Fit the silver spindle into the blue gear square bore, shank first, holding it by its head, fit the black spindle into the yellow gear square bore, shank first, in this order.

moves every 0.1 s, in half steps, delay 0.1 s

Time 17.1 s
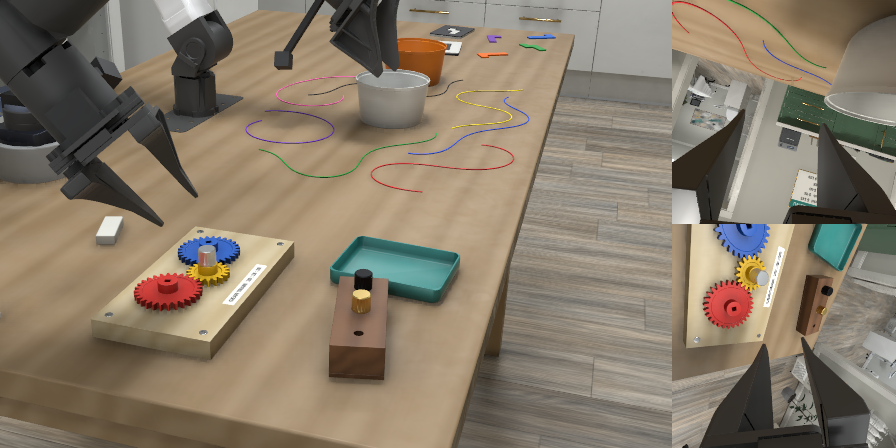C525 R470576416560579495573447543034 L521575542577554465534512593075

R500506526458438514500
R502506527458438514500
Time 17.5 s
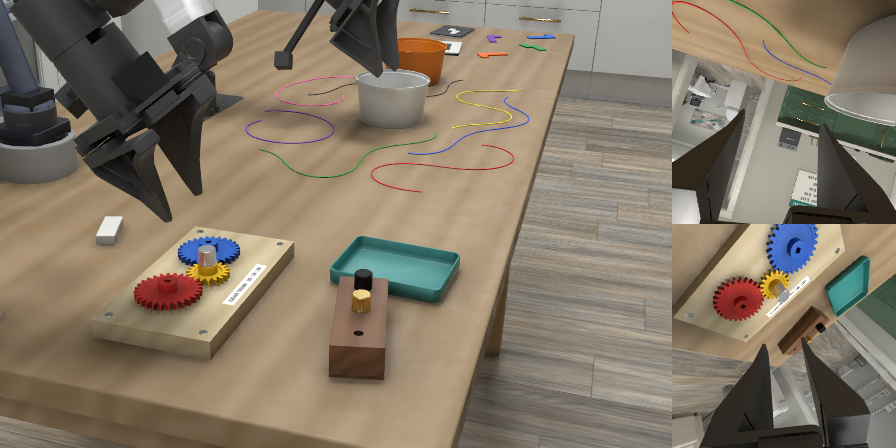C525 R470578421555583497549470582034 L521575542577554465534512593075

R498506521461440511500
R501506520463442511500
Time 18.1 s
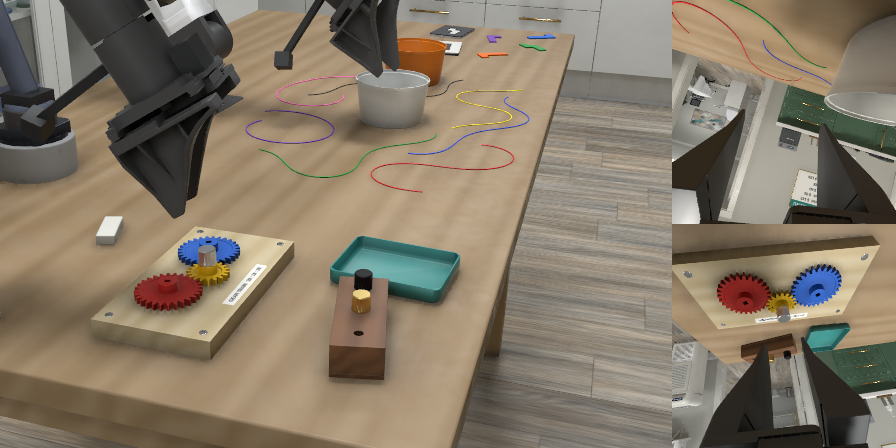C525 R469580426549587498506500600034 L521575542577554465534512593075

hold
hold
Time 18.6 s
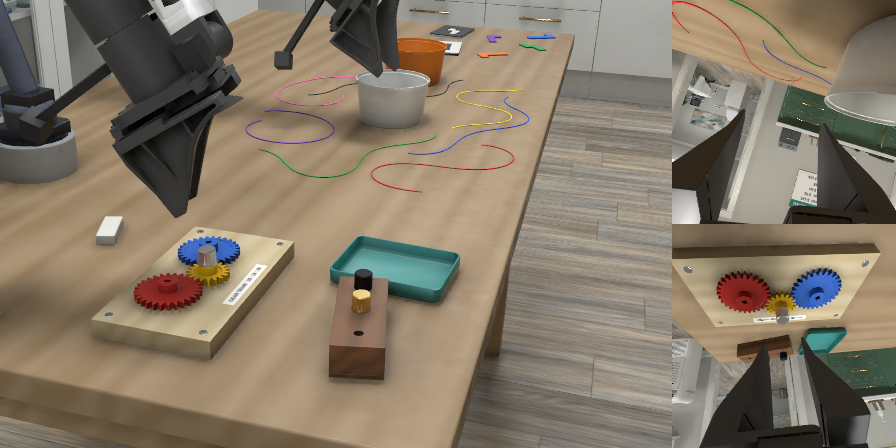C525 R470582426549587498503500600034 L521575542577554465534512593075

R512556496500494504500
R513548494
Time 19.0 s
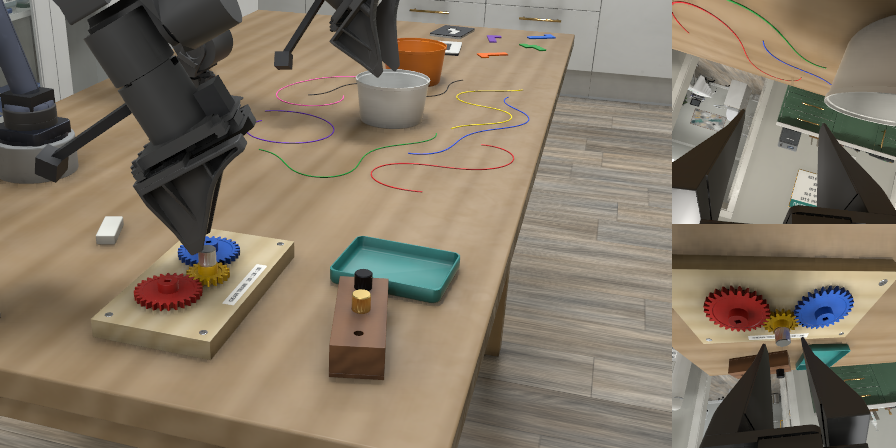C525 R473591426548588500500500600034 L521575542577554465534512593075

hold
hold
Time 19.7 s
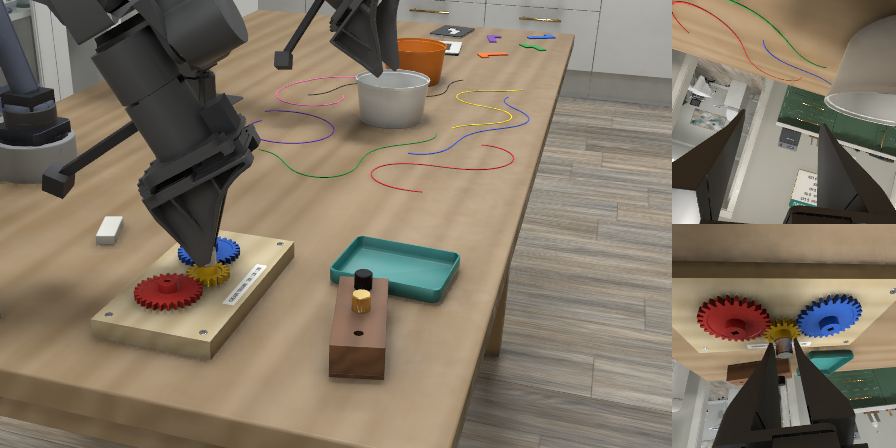C525 R473593426548588500500500600015 L521575542577554465534512593075

R501486498
R504460500499500497500
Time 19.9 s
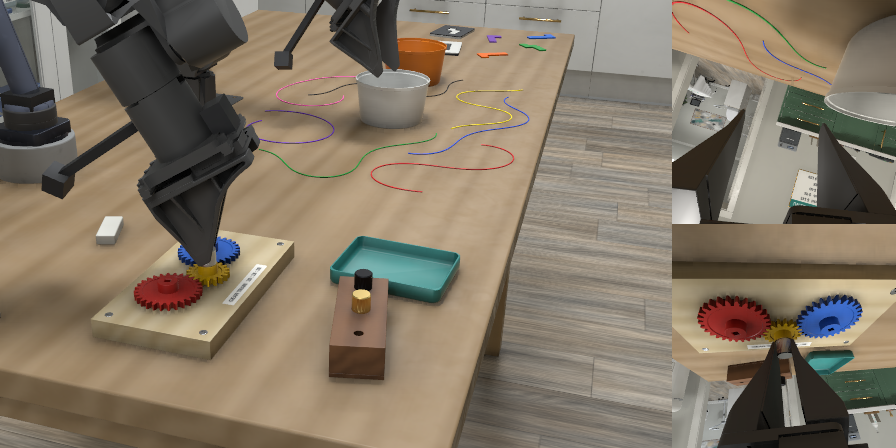C525 R473593426548588500500500600014 L521575542577554465534512593075

R507438498500500496500
R506430496
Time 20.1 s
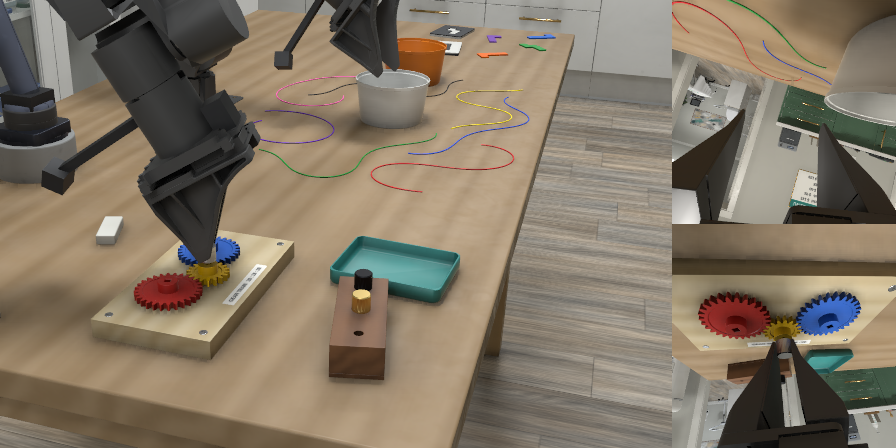C525 R473590426547588500500501600014 L521575542577554465534512593075

R507442498
R505464498
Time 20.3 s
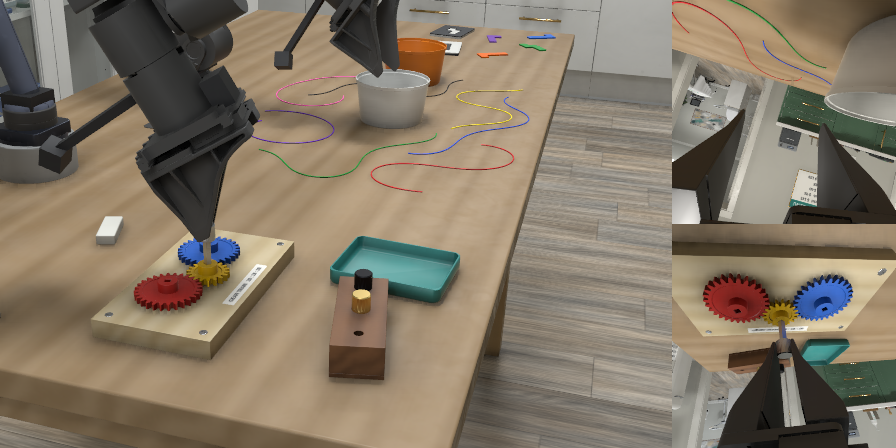C525 R473584426548588500500500600014 L521575542577554465534512593075

hold
R503490499
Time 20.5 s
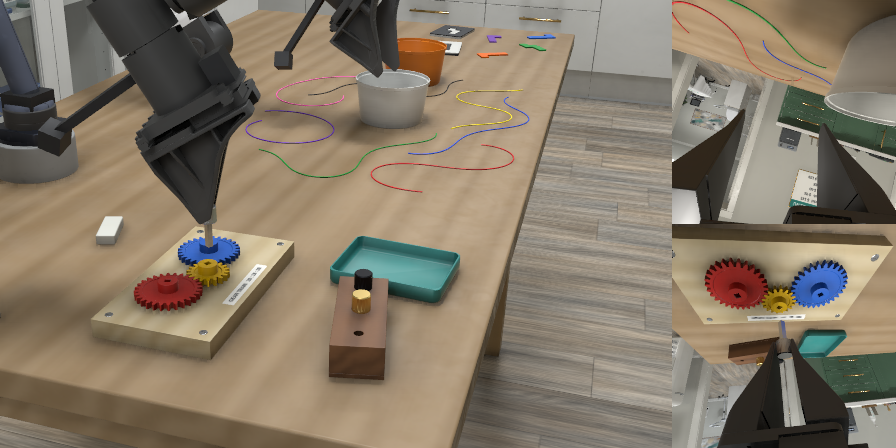C525 R473582425548588500500500600014 L521575542577554465534512593075

hold
R503492503500506496500
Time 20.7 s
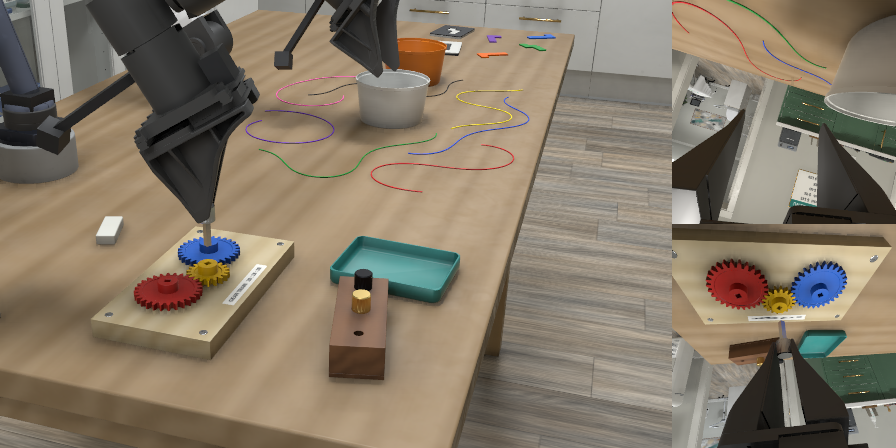C525 R473582426548588500500500600014 L521575542577554465534512593075

R501496513500514496500
R497502525500524496500
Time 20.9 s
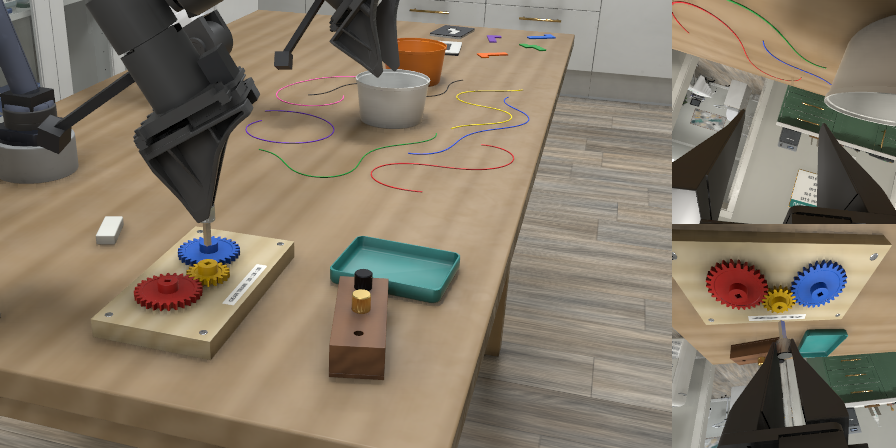C525 R473582426549587497504501600014 L521575542577554465534512593075

R490510535500530500500
R491510539500534500500
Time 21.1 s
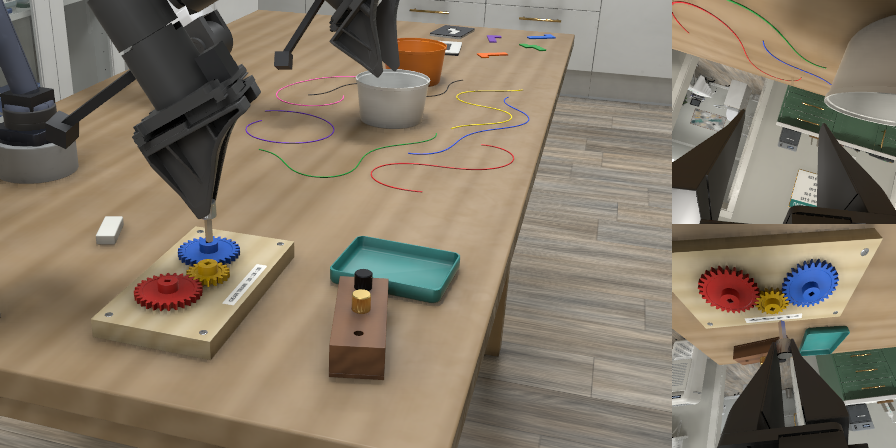C525 R473583430548587493514500599014 L521575542577554465534512593075

R498504538501536498500
R499508534500532500500
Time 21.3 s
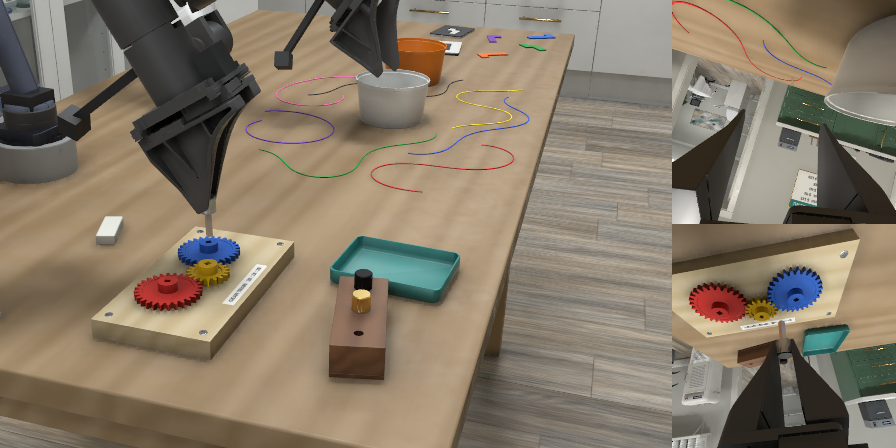C525 R473583434548587487526500596014 L521575542577554465534512593075

R497516525499522504500
R500512517497512503500
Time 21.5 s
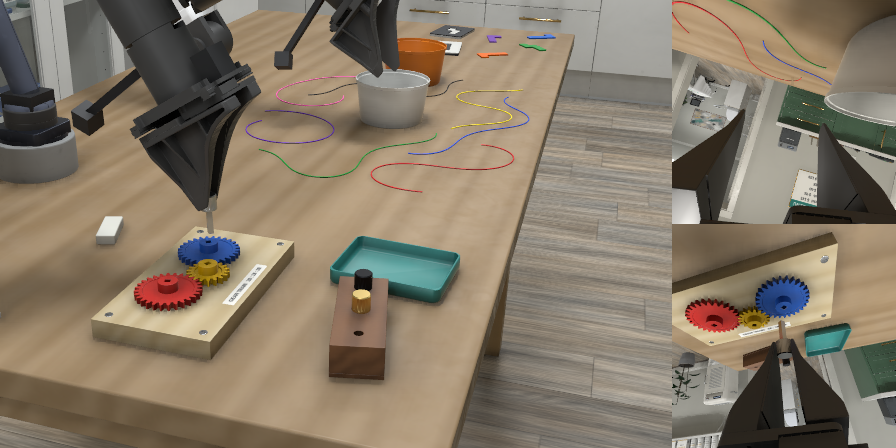C525 R472585436545587483534500594014 L521575542577554465534512593075

R503504508497506501500
R503498503
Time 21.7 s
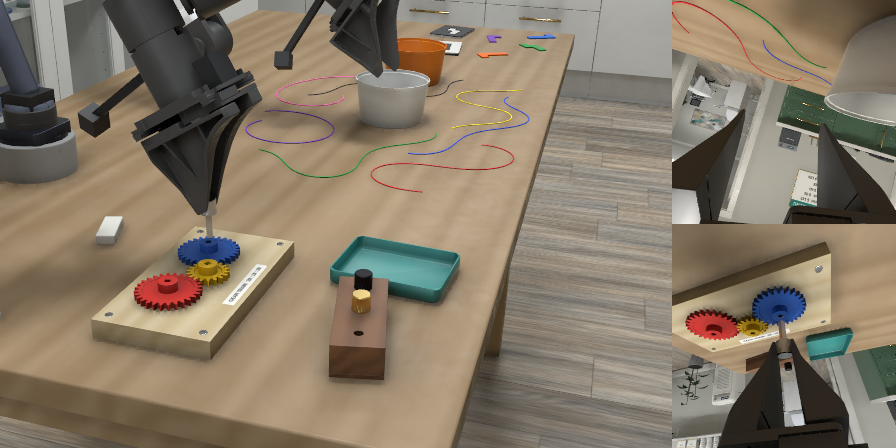C525 R472586437545588481536501593014 L521575542577554465534512593075

hold
hold
R502502501499500502500
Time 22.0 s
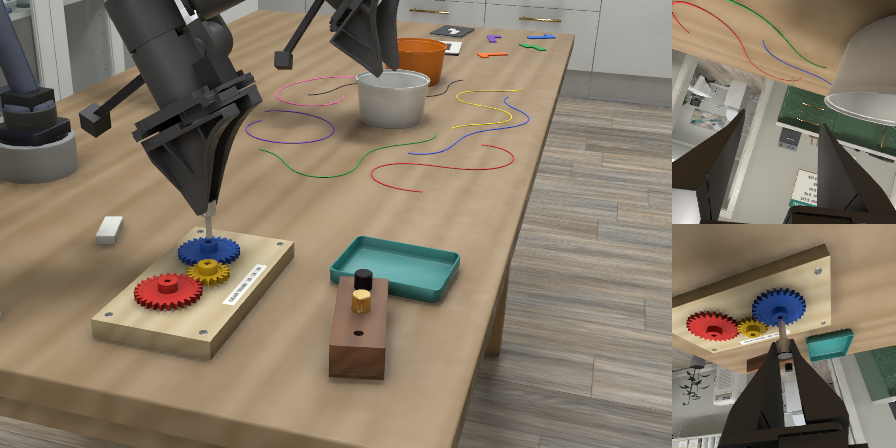C525 R472586437544588481536501593014 L521575542577554465534512593075

R500506500
R500508500499500504500
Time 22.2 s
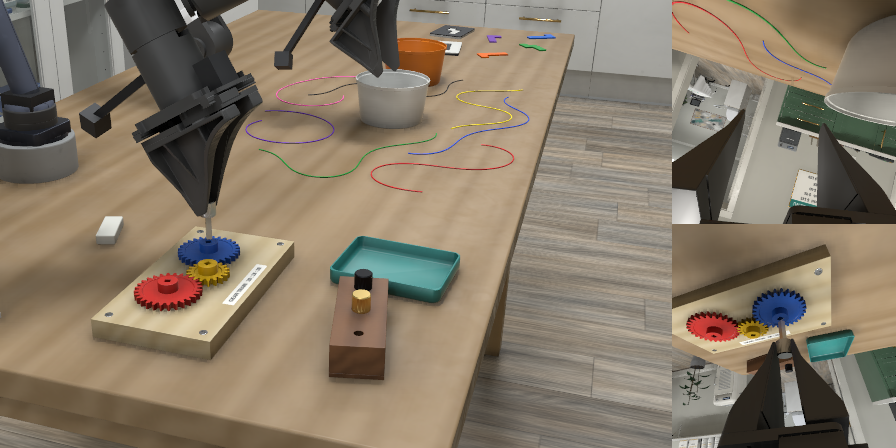C525 R471586437544588481537502593014 L521575542577554465534512593075

R499510502
hold
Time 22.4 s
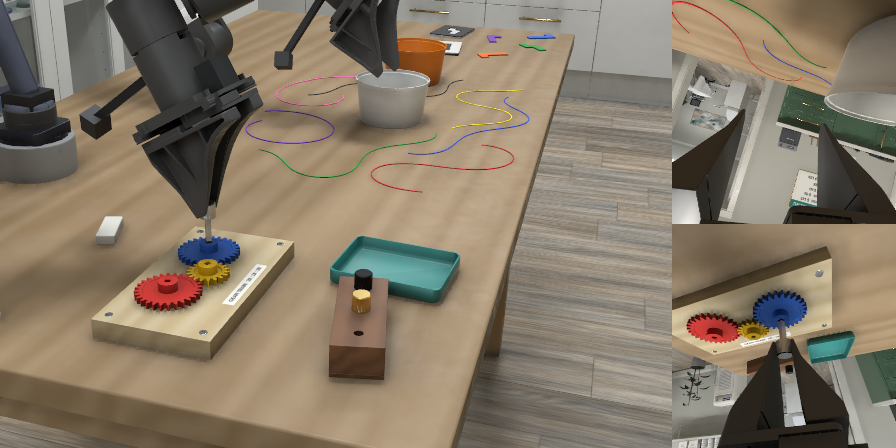C525 R471587437543588481536502593014 L521575542577554465534512593075

R500504500499500502500
hold
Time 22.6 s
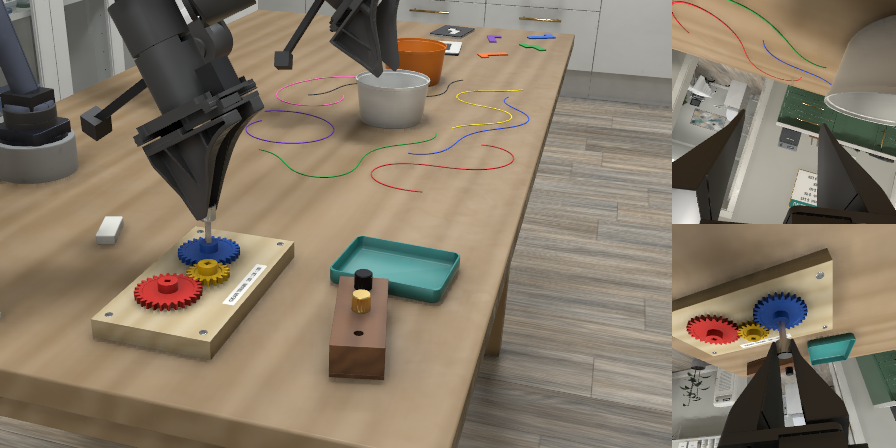C525 R471587437543588481536502593014 L521575542577554465534512593075

hold
R497516501
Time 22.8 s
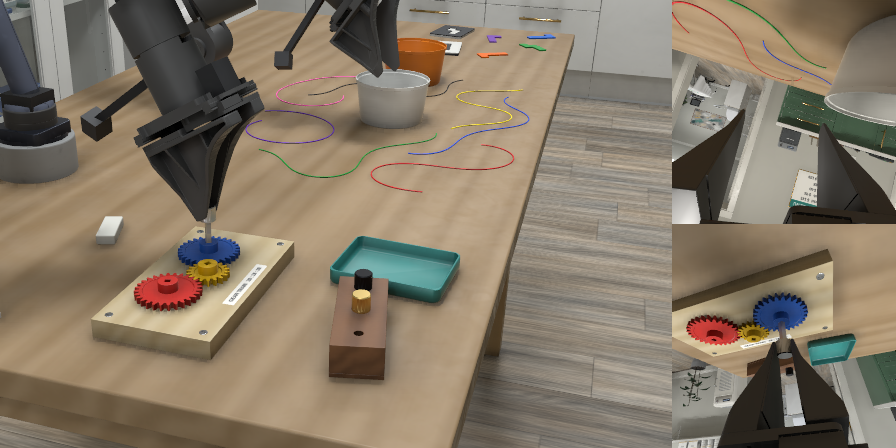C525 R471587437543588481536503593014 L521575542577554465534512593075

R496530500502500501500
R496536500
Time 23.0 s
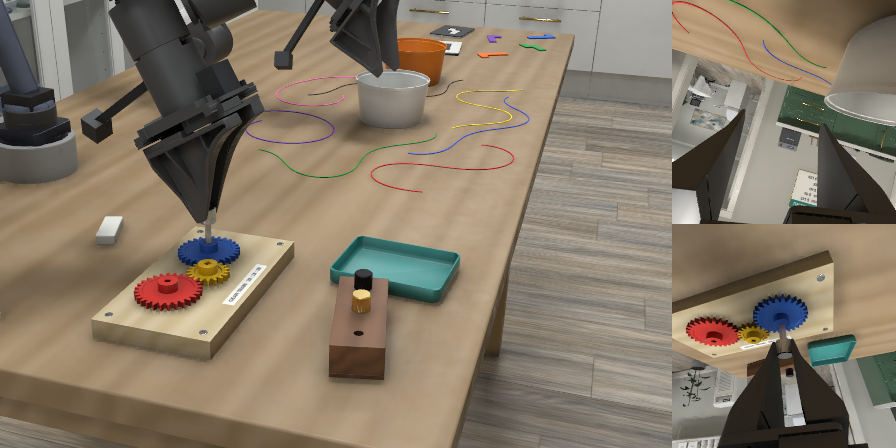C525 R471589437543588481537502593014 L521575542577554465534512593075

R496536500
R496534500
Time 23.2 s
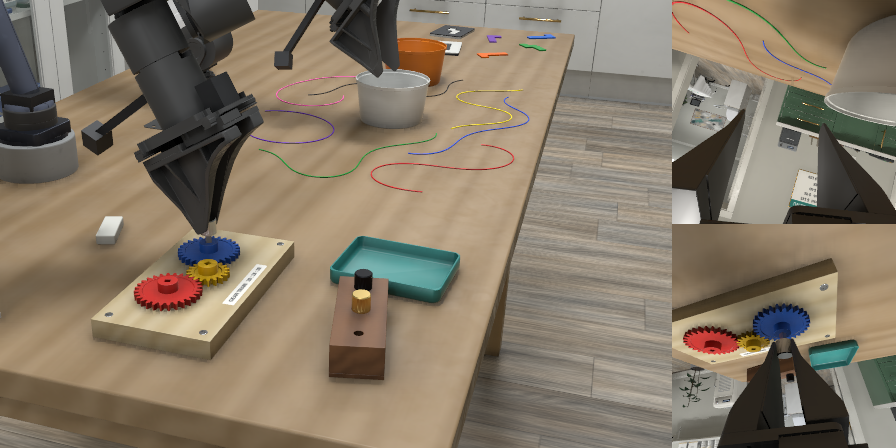C525 R471592437543588481537502593014 L521575542577554465534512593075

R497530501
R497524501
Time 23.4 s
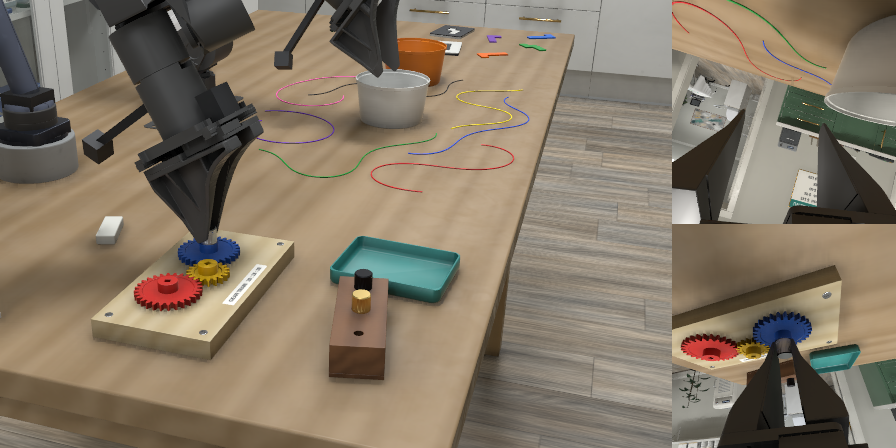C525 R471593437543588481537502593014 L521575542577554465534512593075

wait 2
R497514501502500501519
R500502500501500498500
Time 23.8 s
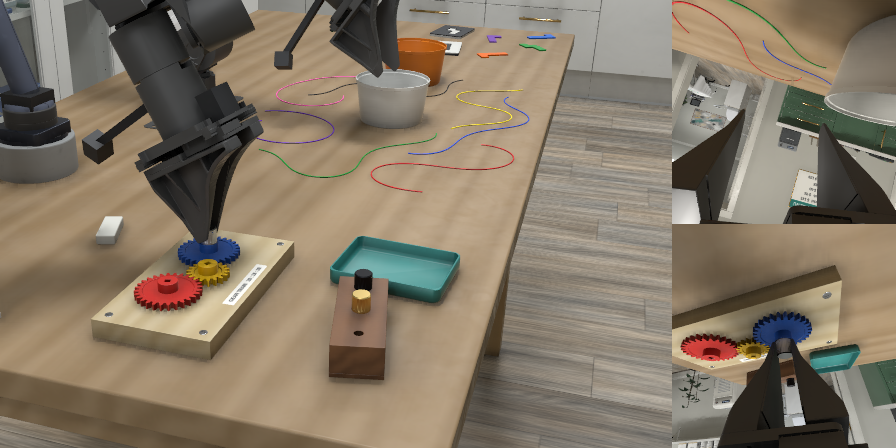C525 R471593437543588481537502593015 L521575542577554465534512593075

hold
R500502500
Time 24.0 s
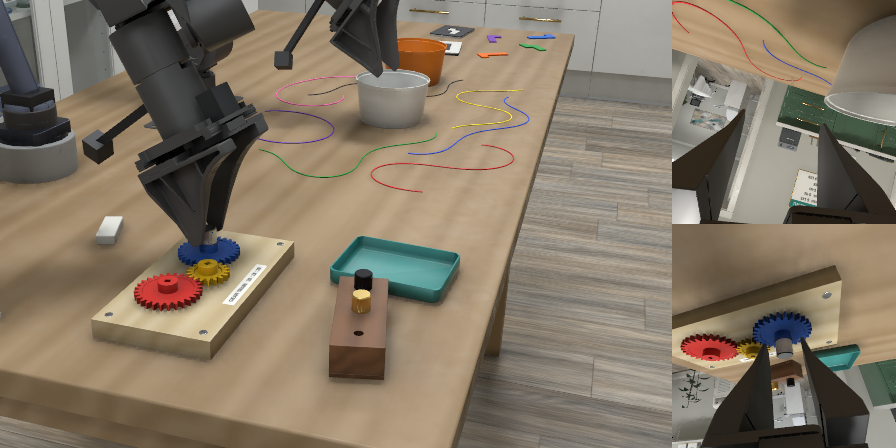C525 R471593437543588481537502593033 L521575542577554465534512593075

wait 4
R503466499501500496500
R511438494501496496500
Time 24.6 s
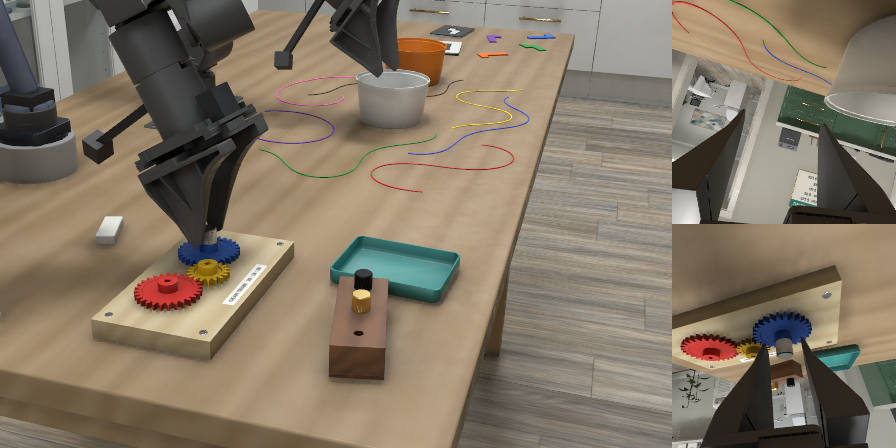C525 R471593437543588481537502593033 L521575542577554465534512593075

R547442478501488496500
R583470458503482497500
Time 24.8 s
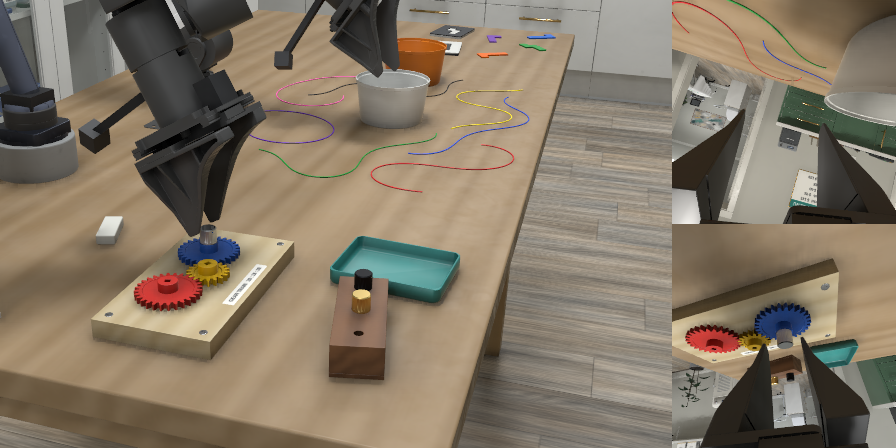C525 R472587436544588482535502594033 L521575542577554465534512593075

R598492442503478499500
R596500437502476501500
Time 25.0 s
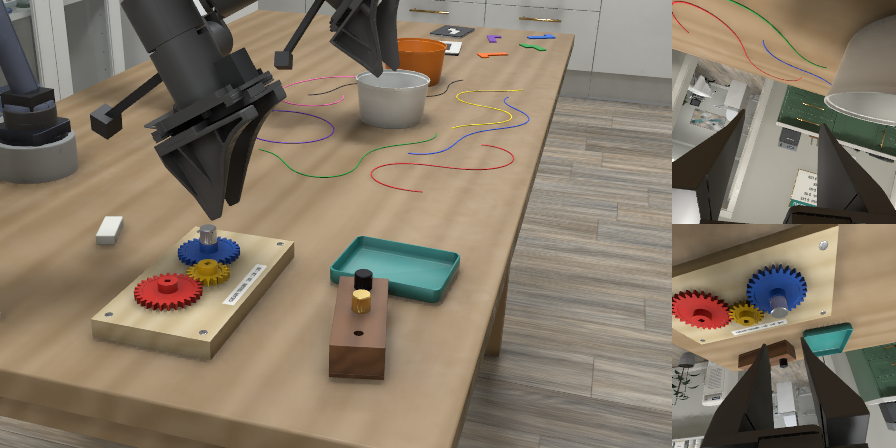C525 R481584431546588486528500596033 L521575542577554465534512593075

R593500438502476501500
R592500442502476501500
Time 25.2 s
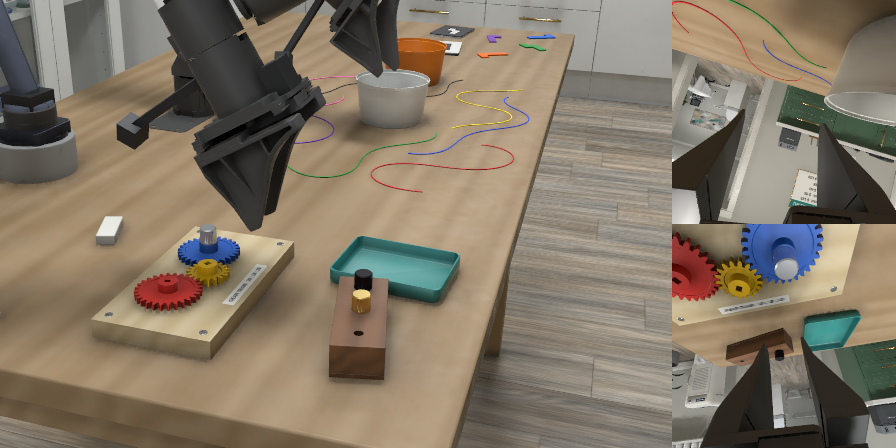C525 R490584425546588490520500598033 L521575542577554465534512593075

R577502451502480501500
R556504462499484502500
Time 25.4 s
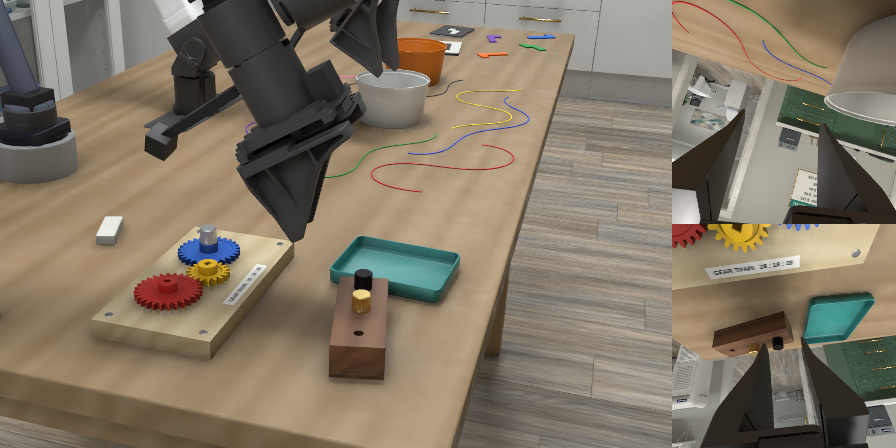C525 R499584420547588495512500599033 L521575542577554465534512593075

R530504478
R513504490
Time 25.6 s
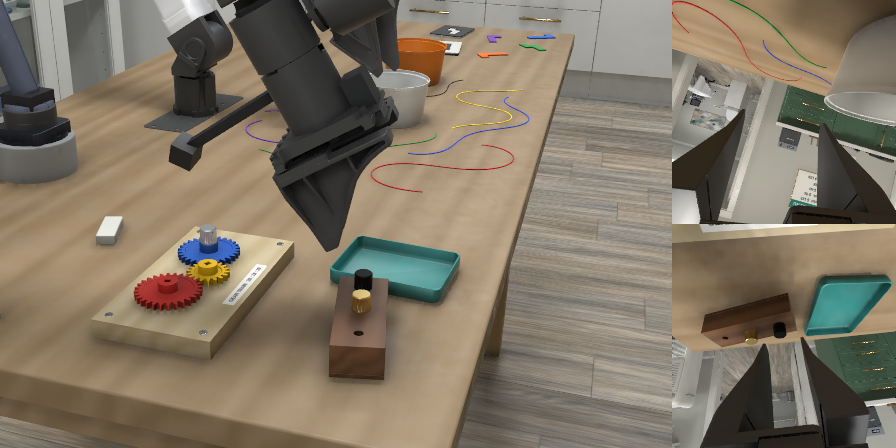C525 R504584417547588496507500600033 L521575542577554465534512593075

hold
R501502496502500501500
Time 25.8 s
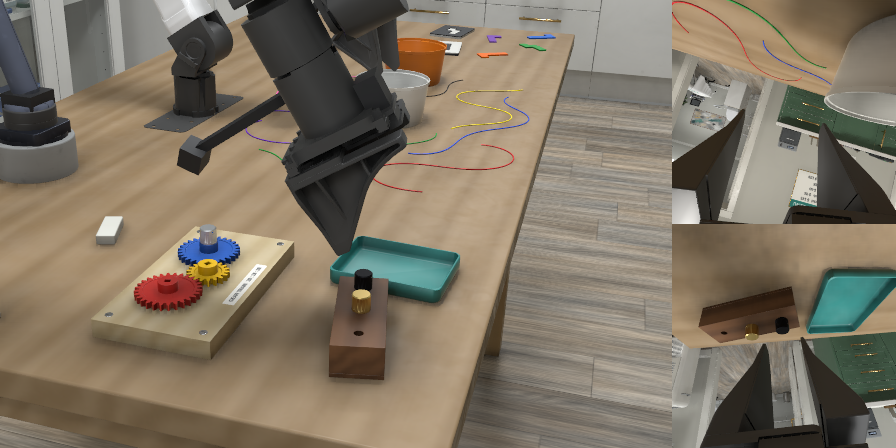C525 R505584417547588496507500600033 L521575542577554465534512593075

hold
hold
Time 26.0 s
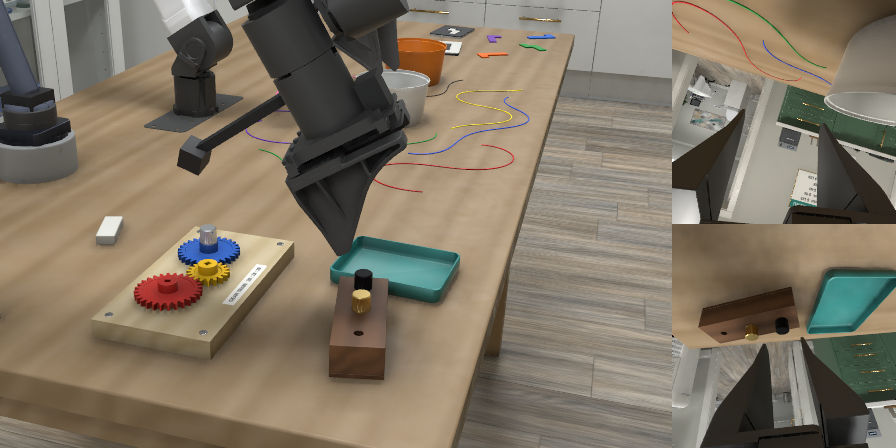C525 R505584417547588497507500600033 L521575542577554465534512593075

R507518498
R512534498500498500500
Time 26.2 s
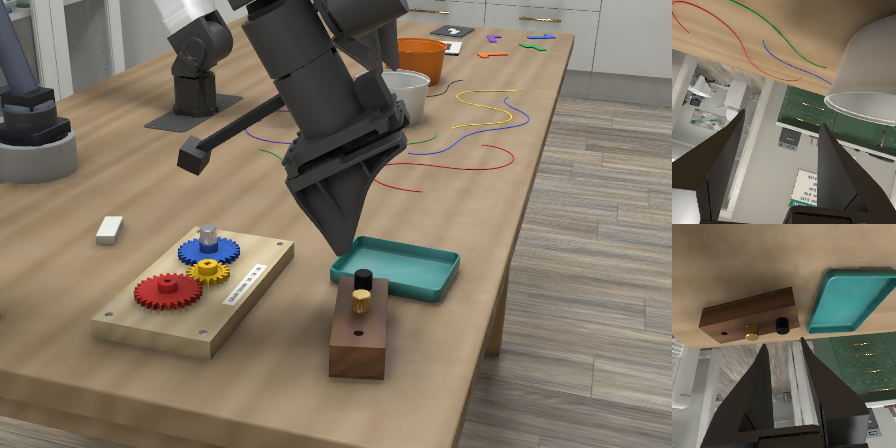C525 R505584417547588497507500600033 L521575542577554465534512593075

R514542497501498498500
R510544496
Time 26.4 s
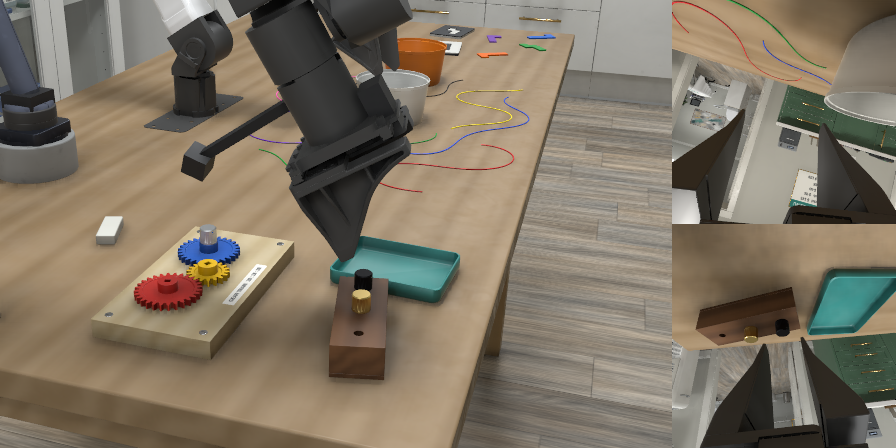C525 R506587417548588497507500600033 L521575542577554465534512593075

R509542495
R507536494501502503500
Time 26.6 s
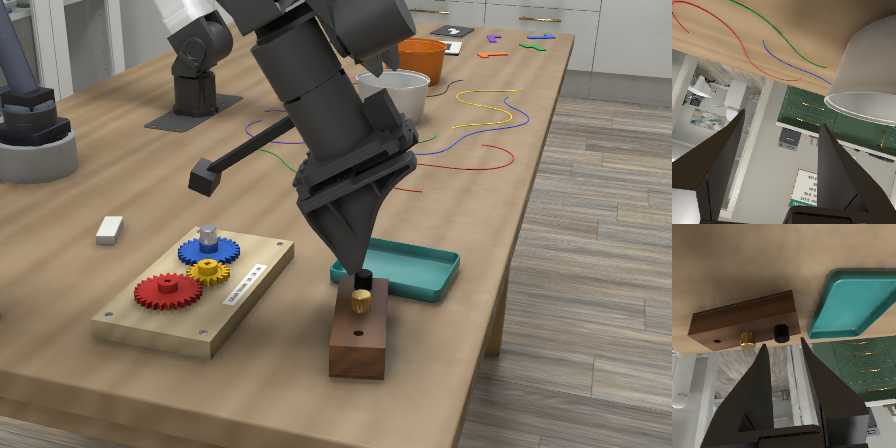C525 R508590416549587497506500600033 L521575542577554465534512593075

R501526496
hold
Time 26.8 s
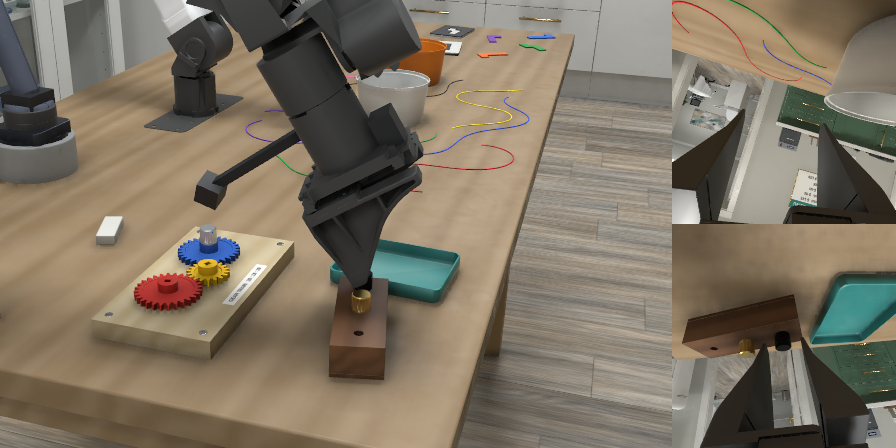C525 R509592416549587497507499600033 L521575542577554465534512593075

hold
hold
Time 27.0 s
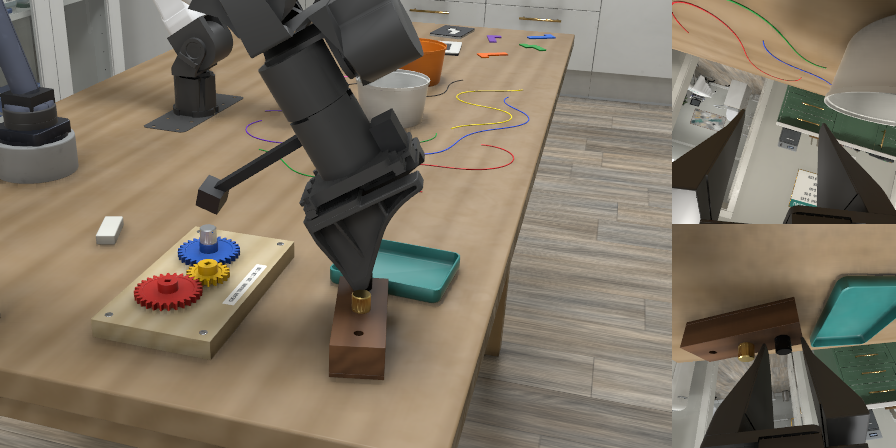C525 R509593416549587497507499600033 L521575542577554465534512593075

R497512497501500503466
hold
hold
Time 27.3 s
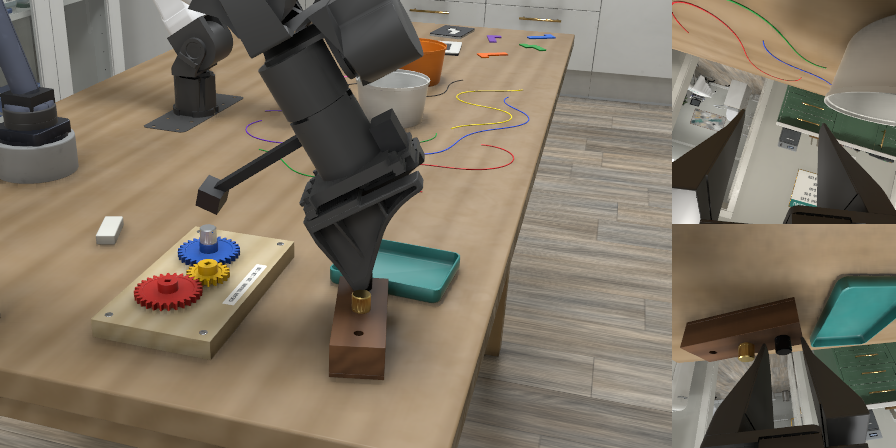C525 R508593416549587497507499600020 L521575542577554465534512593075

hold
R500494500500500500500
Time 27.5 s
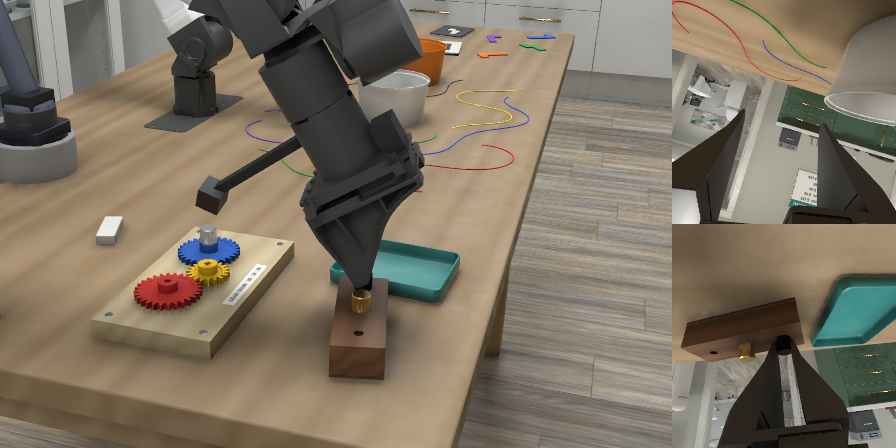C525 R508593416549587497507499600014 L521575542577554465534512593075

R503462499500500496500
R505436498
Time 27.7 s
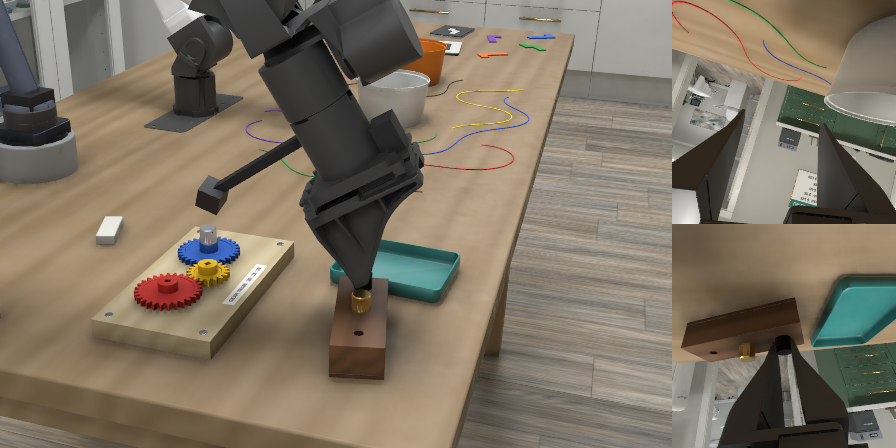C525 R508592416548588497507499600014 L521575542577554465534512593075

R506422500
R505430498
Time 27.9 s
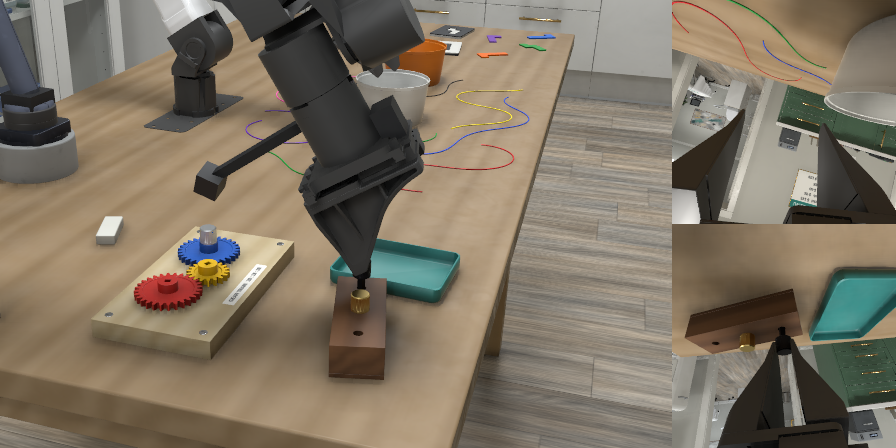C525 R508586416548588497507499600014 L521575542577554465534512593075

hold
R504472500
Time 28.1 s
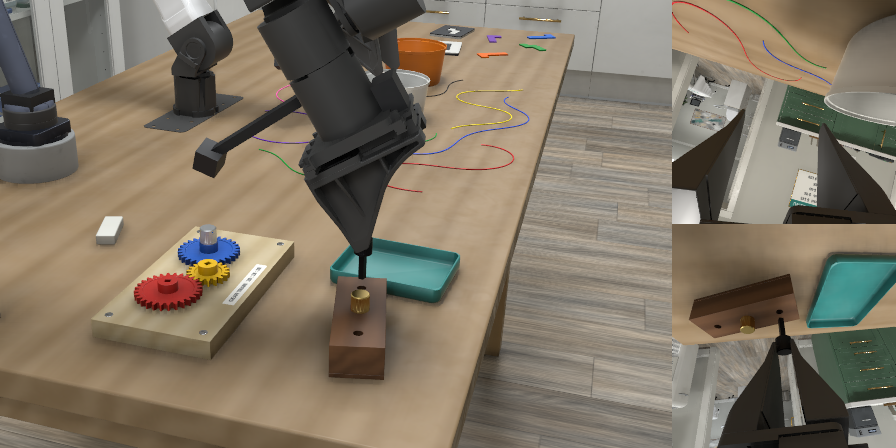C525 R508583416549587497507499600014 L521575542577554465534512593075

R504482500
hold
R493484502500504496500
